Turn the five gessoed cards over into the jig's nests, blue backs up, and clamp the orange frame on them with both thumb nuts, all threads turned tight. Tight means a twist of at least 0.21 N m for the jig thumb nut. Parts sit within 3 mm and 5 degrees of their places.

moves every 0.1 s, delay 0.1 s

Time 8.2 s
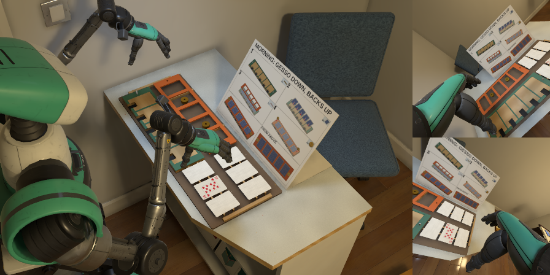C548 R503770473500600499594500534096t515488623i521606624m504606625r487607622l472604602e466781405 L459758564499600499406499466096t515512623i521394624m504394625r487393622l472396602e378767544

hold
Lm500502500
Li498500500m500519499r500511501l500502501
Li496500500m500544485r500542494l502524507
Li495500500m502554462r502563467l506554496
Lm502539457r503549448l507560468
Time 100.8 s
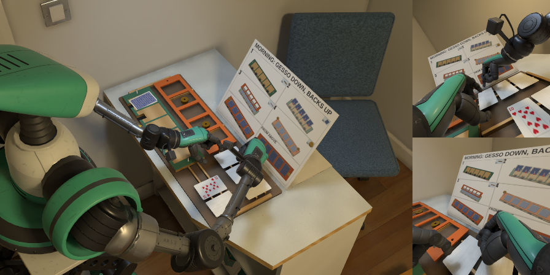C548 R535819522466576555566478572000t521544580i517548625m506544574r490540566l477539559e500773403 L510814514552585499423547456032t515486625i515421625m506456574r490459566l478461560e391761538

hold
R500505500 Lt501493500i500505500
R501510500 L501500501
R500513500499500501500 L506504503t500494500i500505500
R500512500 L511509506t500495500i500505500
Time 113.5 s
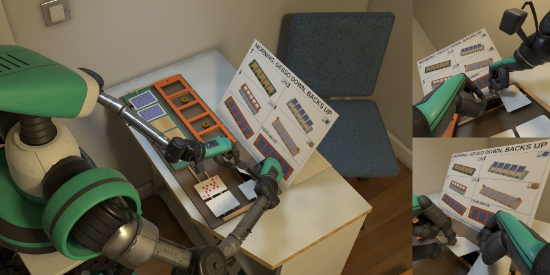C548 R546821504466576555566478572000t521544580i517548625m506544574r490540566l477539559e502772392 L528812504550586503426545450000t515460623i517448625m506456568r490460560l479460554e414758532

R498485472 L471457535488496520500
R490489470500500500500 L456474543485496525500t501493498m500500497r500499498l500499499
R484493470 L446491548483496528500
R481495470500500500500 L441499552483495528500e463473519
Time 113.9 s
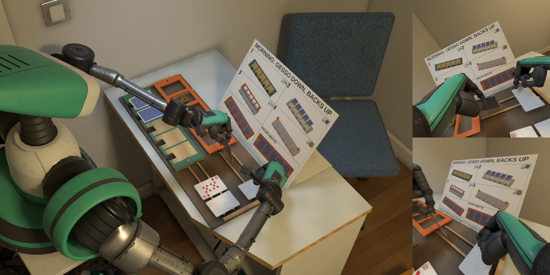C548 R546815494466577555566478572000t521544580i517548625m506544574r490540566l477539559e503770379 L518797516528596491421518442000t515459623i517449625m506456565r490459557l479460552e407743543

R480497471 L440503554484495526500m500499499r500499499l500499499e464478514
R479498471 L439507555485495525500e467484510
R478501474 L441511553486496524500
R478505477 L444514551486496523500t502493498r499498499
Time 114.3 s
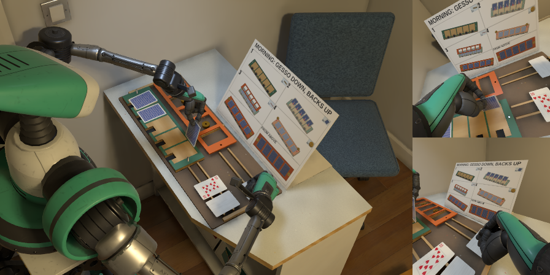C548 R538813482467577555566478571000t521544580i517548625m506544574r490540566l477539559e501766365 L493798536495595471426477437000t515459623i517448625m506455563r490458556l478459551e392734549

R480509484 L451515545488496520500
R484512492500500500500 L460516537490497516500
R488513499 L470516526493498512500
R493510502 L481513517496499508500
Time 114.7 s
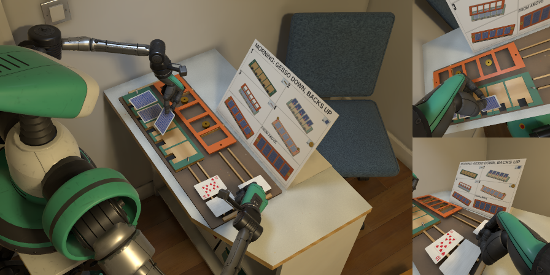C548 R530816475467577555566478571000t521544580i517548625m506544574r490540566l477539559e498764357 L472803553472585454439448440000t515459623i517448625m506455563r490457556l478458551e386734550

R497507502 L489509510498499505500
hold
L499501501500500501500
R500499500 L500500500
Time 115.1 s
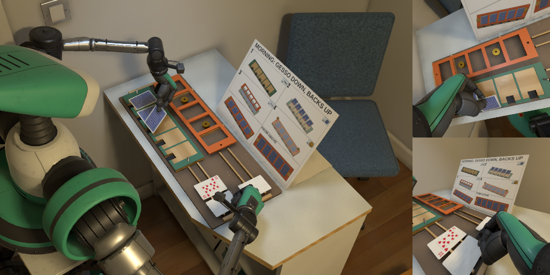C548 R528820476467577555566478571000t521544580i517548625m506544574r490540566l477539559e497766357 L466807557467580450445440442000t516459623i517448625m506455563r490457556l478458551e386735549

L500500500
hold
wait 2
L502502503500502498500
L503505505499503496500
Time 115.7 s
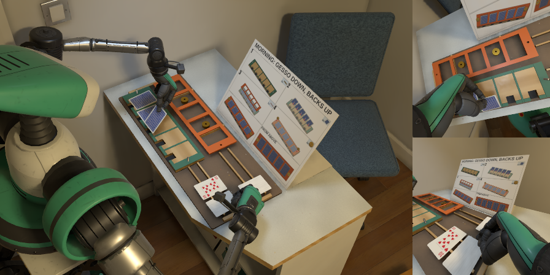C548 R528819476467577555566478571000t521544580i517548625m506544574r490540566l477539559e497766357 L466807557466580450444440442000t516459623i517448625m506455563r490457556l478458551e387735549

L502508504499503496500
L501508502
L500506500
L499503500
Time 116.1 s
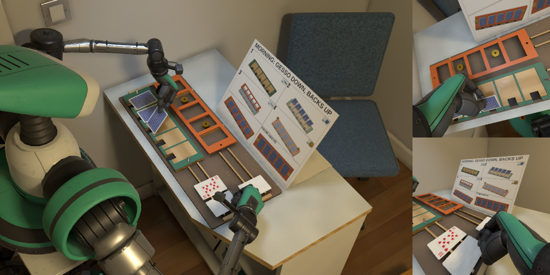C548 R528819476467577555566478571000t521544580i517548625m506544574r490540566l477539559e497766357 L467810559468581451440442445000t516459623i517448625m506455563r490457556l478458551e387737549

L499501499
L498501499
hold
L499500500
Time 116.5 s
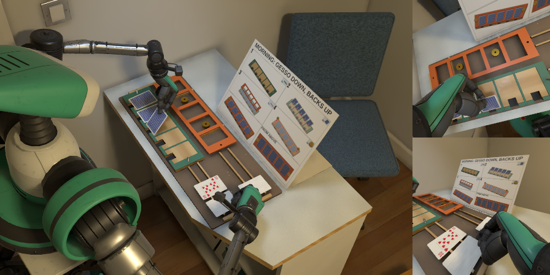C548 R528819476467577555566478571000t521544580i517548625m506544574r490540566l477539559e497766357 L467811559468581451440442445000t516459623i517448625m506455563r490457556l478458551e387737549

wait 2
L501501500t501496499i501505498
R500499500 L502502501t500499500i500501500e503497500
R500498500 L504506502t500501500i500499500
L505509503t500502500i500499500
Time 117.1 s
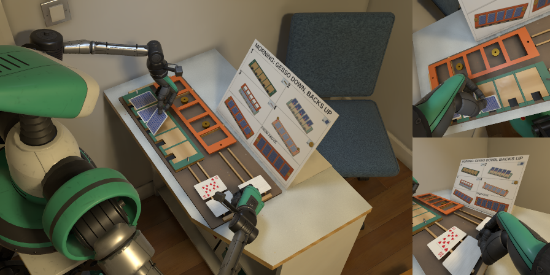C548 R528819476467577555566478571000t521544580i517548625m506544574r490540566l477539559e497766357 L467811559468581451440442445000t516459623i517448625m506455563r490457556l478458551e387737549

R500498500 L507513503t500502500i500498500
R500498500 L508514504t500503500i499497500
R500497500 L509513504t500509500i499490500m500501504r500502504l500501503
R500497500 L509511504t500515500i499485500r500501503
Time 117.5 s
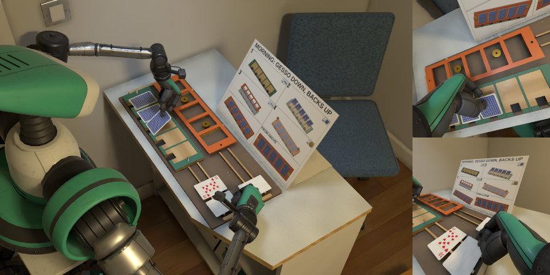C548 R528819476467577555566478571000t521544580i517548625m506544574r490540566l477539559e497766357 L470816560468581451440442445000t515462624i517445625m506455563r490457556l478458551e391739548

R500497500 L509507504t500519500i499481500m500501507r500502507l501502506
R500497500 L509503504t500516500i499484500m500500505r500500504
R499497500 L507499504m500500506r500500504l500500503
R499497500 L506495502501500499500i500494500r500500502l500500502
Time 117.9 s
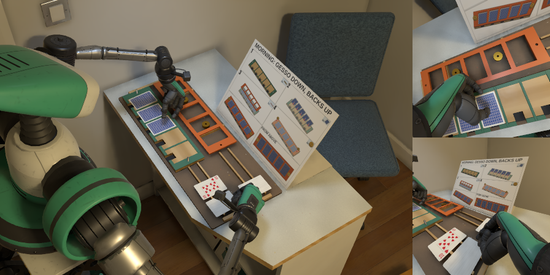C548 R528818476467577555566478571000t521544580i517548625m506544574r490540566l477539559e498765357 L473819562468581450440442445025t515481624i515426625m507456570r490459562l478461557e396741546

R500497500 L504486498503501496500m500500503r500500502
R500497500 L504475491505501492500
L506469477507502488500r500501501l501500501
L509469461508502486500t500500501
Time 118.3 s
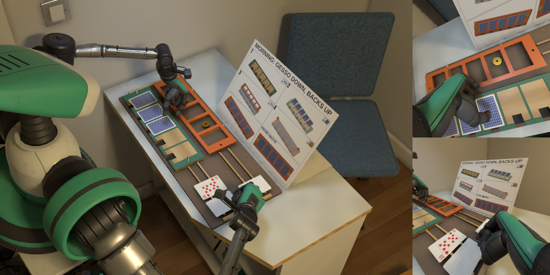C548 R529816476467577555566478571000t521544580i517548625m506544574r490540566l477539559e498765357 L476814561472584454437447443032t515486624i515420625m507456574r490459565l478461559e394739548

R500501500 L512475445509502484500r500501501e474491504
R500502500500499501500 L515482436509502484500e483494502
R500503500 L516490430509503484500e494501500
R500503500500500500500 L516494430509503485500e505508498
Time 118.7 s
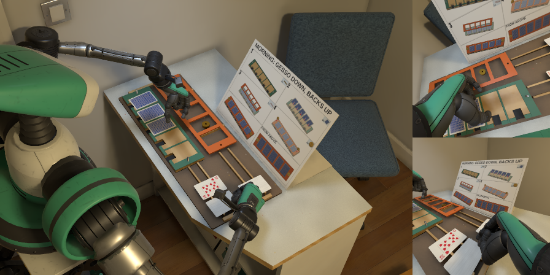C548 R528817476466577555566478572000t521544580i517548625m506544574r490540566l477539559e498765357 L481804543489593466426470440032t515486625i515420625m507456574r490460566l479461559e383735549

R500503500 L516499430508503486500e514515496
R500502500 L516501430508502486500e522519494
R500502500 L516504430508502486500e529524490
R500502500 L517504431508502486500e534527486
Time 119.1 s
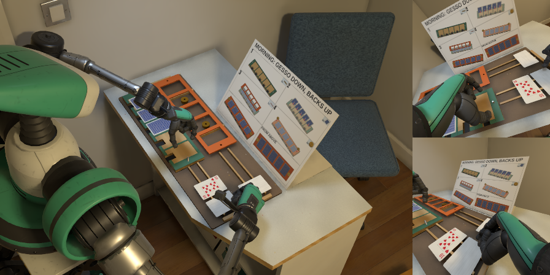C548 R528818476466577555566478572000t521544580i517548625m506544574r490540566l477539559e498765357 L488803515508597478420493440032t515486625i515420625m507456574r490460566l479461560e388740548

L517507432508502486500e539531480
R500502499 L517509433509502485500e541534473
L517511436510503484500e540534468
R500501500 L517513442510503483500e536532465
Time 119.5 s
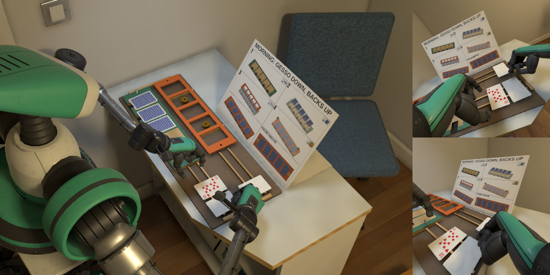C548 R528819476466577555566478572000t521544580i517548625m506544574r490540566l477539559e497766358 L495805491524596487419513442032t515486625i515420625m507456574r490460566l479461560e403752541

L515516454509502484500e528528466
L513517466509502486500e520522471
L509516481507502489500
R500500500 L505513492505501492500
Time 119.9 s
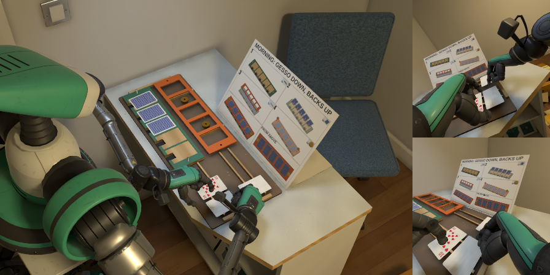C548 R528819476466577555566478572000t521544580i517548625m506544574r490540566l477539559e497766358 L502810470544590499423537448032t515486625i515420625m507456574r490460566l479461560e415763527

L503507499
R500500500
hold
hold
